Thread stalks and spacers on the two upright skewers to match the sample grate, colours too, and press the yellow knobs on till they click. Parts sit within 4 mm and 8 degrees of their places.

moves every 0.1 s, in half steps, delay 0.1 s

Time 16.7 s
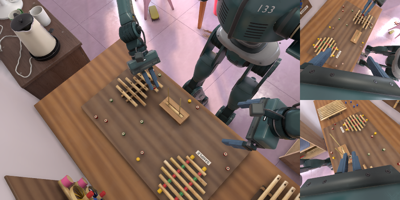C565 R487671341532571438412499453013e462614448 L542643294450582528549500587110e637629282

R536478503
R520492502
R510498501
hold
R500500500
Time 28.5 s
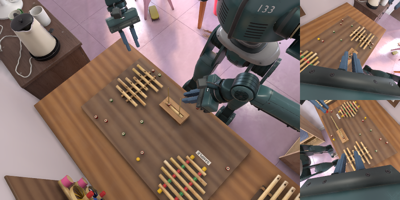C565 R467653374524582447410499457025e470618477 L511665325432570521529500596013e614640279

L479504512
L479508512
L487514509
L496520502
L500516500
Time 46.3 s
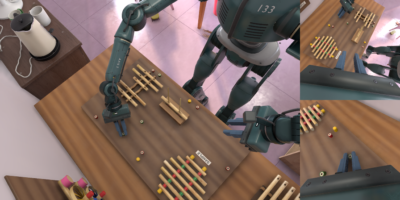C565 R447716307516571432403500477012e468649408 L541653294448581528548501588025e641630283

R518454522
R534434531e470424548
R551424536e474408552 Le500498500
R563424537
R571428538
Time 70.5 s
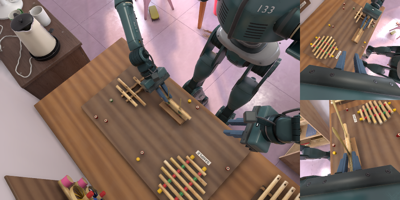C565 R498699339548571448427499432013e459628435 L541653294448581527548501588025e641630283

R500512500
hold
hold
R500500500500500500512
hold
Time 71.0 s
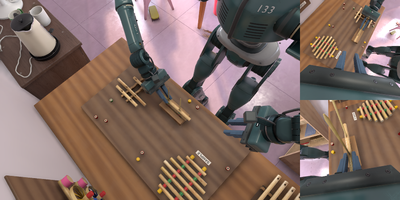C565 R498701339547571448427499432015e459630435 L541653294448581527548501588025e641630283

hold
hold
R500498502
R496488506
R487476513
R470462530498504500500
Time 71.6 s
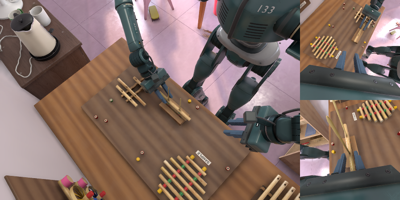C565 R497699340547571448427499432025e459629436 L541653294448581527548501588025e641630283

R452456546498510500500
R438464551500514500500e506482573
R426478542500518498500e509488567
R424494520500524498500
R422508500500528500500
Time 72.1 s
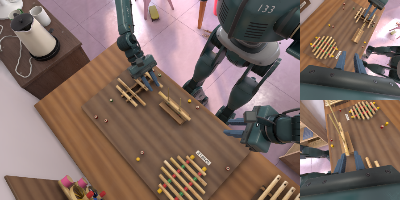C565 R484691350542571443420499439025e460625452 L541653294448581527548501588025e642629283

R416520473500532502500
R411528459502534500500
R408530449502534500500
R404532448500536500500
R401530452500534502500
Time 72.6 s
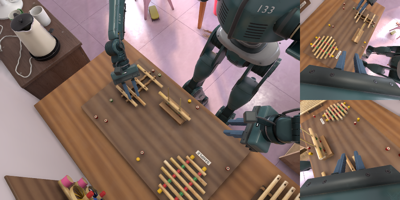C565 R459697341523571433405500468025e460628448 L541653294448581527548501588025e641630283

R399528456500532502500
R399526458500532502500e500518444
R403528462500530500500e503518438
R416526469500524500500e504528444
R434526475500518502500
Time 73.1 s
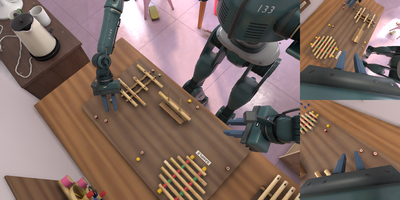C565 R433704330503571429400500496025e459633433 L541653294448581527548501588025e641630283

R459524483502512502500
R479518488
R492508493500504500500
hold
hold
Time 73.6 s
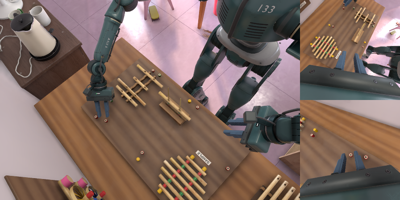C565 R425709327498571430400500504025e461639425 L541653294448581527548501588025e642629283

hold
hold
R500512494
R501526488
R501536486500498500500
R499534486
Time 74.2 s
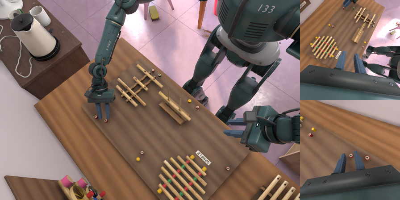C565 R426712325498571430400500504025e462641423 L541653294448581527548501588025e642629283

R499526490
R501516492
R500508496
hold
R500500500
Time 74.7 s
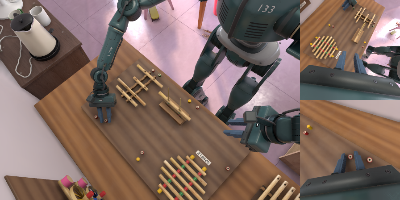C565 R426717323498571430400500503025e463647419 L541653294448581527548501588025e642629283

hold
R500500500500500502475
hold
R500500500500500500500
hold
hold
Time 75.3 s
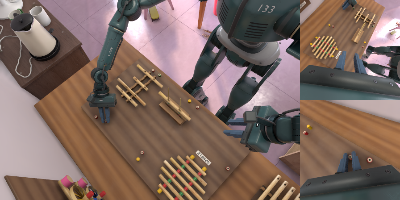C565 R425717323498571430400500503012e463647420 L541653294448581527548501588025e642629283

R502496502
R502492504
R502486506
R507478509
R525456514
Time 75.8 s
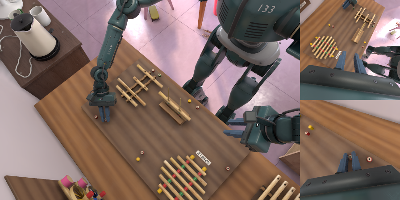C565 R426715324498571430400500503012e463645421 L541653294448581527548501588025e642629283

R545436520
R565430521
R579434518500500498500
R589438513
R587444513
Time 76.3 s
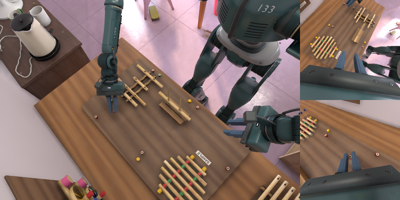C565 R441699329497571430400499503012e460625430 L541653294448581527548501588025e642629283

R569458510
R550472506
R538480505500500498500
R538480503
R540478503
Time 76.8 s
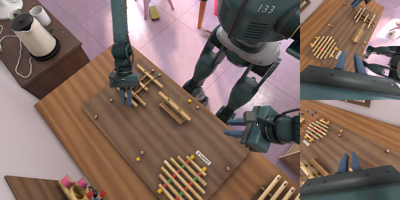C565 R457689331498571430400500503012e465604428 L541653294448581527548501588025e642629283

R546476504e502490520
R552472504e493508534
R558466505e486524545
R562458505e487528543
R576454506e487532537
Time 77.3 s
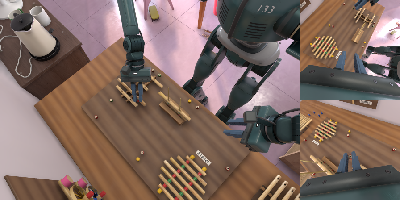C565 R469682333497571430400500504012e465603434 L541653294448581527548501588025e642629283

R586444507e490528527
R588442507e500504506
R580450506e507482492
R568460503502498500500e507476489
R550474504e507484485
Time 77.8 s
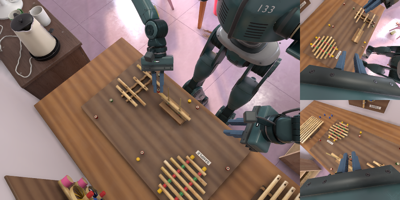C565 R491668335497571430400499504012e463606439 L541653294448581527548501588025e642629283

R532490503e503492490
R518500501e500498494
hold
hold
hold
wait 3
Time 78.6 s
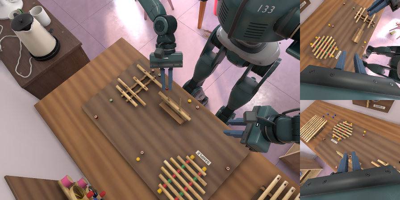C565 R497666335497571430400500503012e464604437 L541653294448581527548501588025e642629283

hold
R503500508
R507504515
R507510511
R504518504
R500516500
R500512500
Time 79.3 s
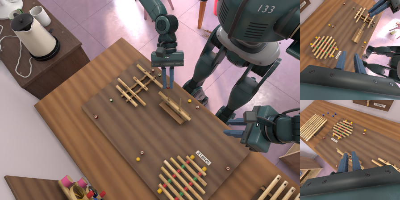C565 R498668337497571430400499503012e463606438 L541653294448581527548501588025e642629283

hold
R500502500
hold
hold
R500512500
R500528500
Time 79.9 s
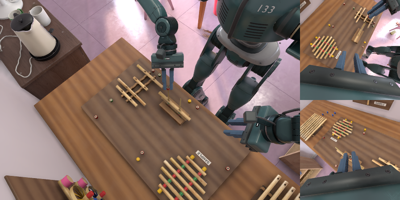C565 R498670337497571430400499503012e463607437 L541653294448581527548501588025e642629283

R500552500e491532487
R500568500e489544483
R500578500e487556485
R500578502e489560487
R500568502e493554489
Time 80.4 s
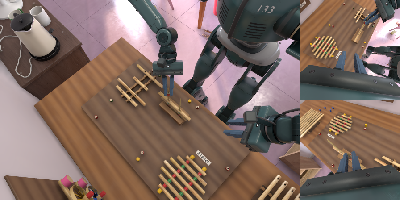C565 R498684337497571430400500503012e461617434 L541653294448581527548501588025e642630283

R502554500e495542492
R500536500e498530494
R500522500e500518494
R500510500
hold
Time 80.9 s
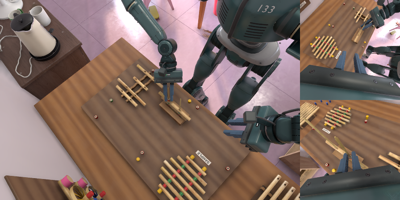C565 R498697337497571430400500503012e460627432 L541653294448581527548501588025e642629283

hold
hold
R500500500500500500513
hold
hold
hold
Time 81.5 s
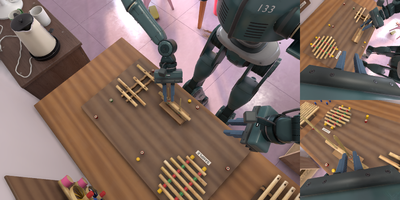C565 R498697337497571430400500503023e460627432 L541653294448581527548501588025e642629283

R500496504 L502506498
R499486510500498500500 L506516494500498500500
R502474528500492500500 L513534487502492504500
R504466554500484500500e500486576 L520554476503486508500
R500468576502476500500e506492607 L525568468505482510500
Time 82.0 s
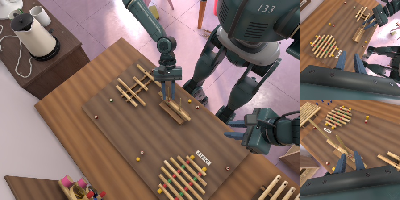C565 R498694340499571430400500501025e459625436 L542657292447580526545501589025e644630284

R493470588502470500500e516484622 L525576462505482510500
R483468585504470500500e527482618 L523582460505486510500
R472462572504476500500e534490607 L523586458503490508500
R461454557506482500500e533506593 L523588458502492506500
R446442544508486503500 L521588458502492504500
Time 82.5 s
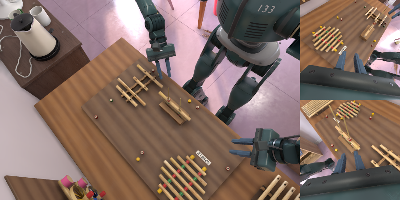C565 R494685361514573434402499478025e464622466 L549678282436574522533501594025e656634290

R437434533510490503500 L519588461502494504500
R432430523510492503500 L519588463
R432428517510492503500 L515580467500498502500
R434428517510492503500 L510570475
R442434518508490503500 L505552484500498502500
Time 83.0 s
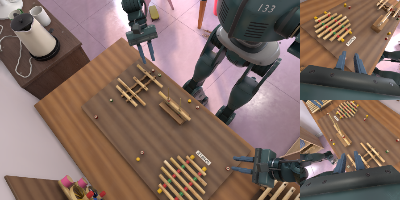C565 R480670369518578440405499469025e470621478 L554699273433572520529501596025e656637290

R454442518506486502500 L501534492
R469456516504486502500 L498518496
R479472512502490502500 L498508500
R489486507502494500500
hold
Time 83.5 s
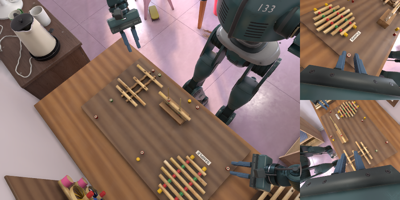C565 R468654374523582447409499459025e470619477 L555710269432571519528501596025e653640290

hold
hold
R500500500
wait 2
L496512500
L490524501
L488532503
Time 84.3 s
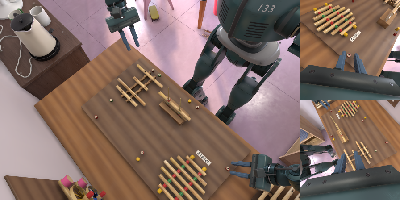C565 R467653375524582448409499458025e469619477 L554710269432571519528501596025e653641289

L488532505
L492526503
L494516502
hold
hold
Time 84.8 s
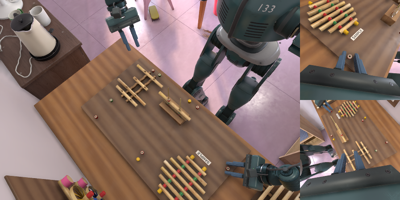C565 R467653375524582448409499458025e469619477 L552717270433571519528501596025e649644288

L500500500
hold
L500500500500500500475
hold
hold
hold
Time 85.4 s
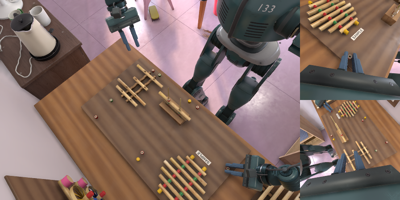C565 R467653375524582448409499458025e469619477 L552718270433571519528501596014e649644288

hold
L500496500
L502492502
L502486502
L504478502
L497458516
